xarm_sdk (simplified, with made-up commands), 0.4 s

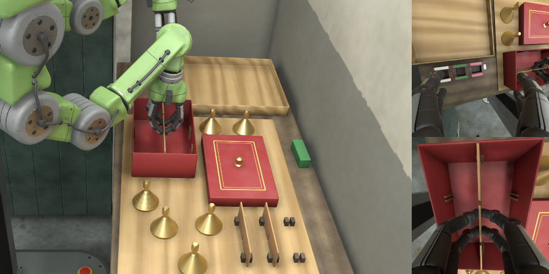R 360 116 865, -4 1 -100, 100 -1 -4, 0, tips 18 -6 145, 18 6 146, -18 6 146, -18 -6 146. L 378 397 959, 14 -28 -95, -12 -96 27, 126, tips 18 74 147, 18 -74 147, -18 -74 147, -18 74 147. Base. Camera 262 -1077 1762, 14 78 -61, 99 -9 11
right.set_servo_cartesian([360.1, 115.6, 864.5, -177.7, -0.3, 89.6])
right.set_gripper_position(0)
right.move_thumb(18.4, -5.9, 145.4)
right.move_index(18.4, 6.2, 146.0)
right.move_middle(-18.4, 6.2, 146.0)
right.move_ring(-18.4, -6.0, 145.8)
left.set_servo_cartesian([377.9, 396.5, 958.7, 164.2, -9.9, -4.4])
left.set_gripper_position(850)
left.move_thumb(18.4, 74.0, 146.6)
left.move_index(18.4, -74.1, 146.5)
left.move_middle(-18.4, -74.1, 146.5)
left.move_ring(-18.4, 74.1, 146.5)
base.move(0.0, 0.0, 0.0)

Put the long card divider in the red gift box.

right.set_servo_cartesian([360.4, 115.5, 854.5, -177.8, -0.3, 89.6])
right.move_thumb(18.4, 18.4, 129.7)
right.move_index(18.4, -30.8, 118.0)
right.move_middle(-18.4, -30.6, 119.1)
right.move_ring(-18.4, 30.0, 119.8)
left.set_servo_cartesian([377.8, 396.6, 958.7, 164.2, -9.9, -4.4])
base.move(0.1, 0.0, 0.0)
